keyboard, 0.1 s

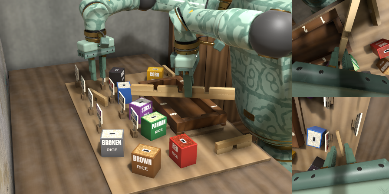R -161 427 1089, 0 100 0, -78 0 -63, 24. L 118 412 920, 9 100 4, -29 6 -96, 11. Base. Camera 541, 0 42 91, 100 1 0

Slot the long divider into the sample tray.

L> a1 w9 i1 e4 x11
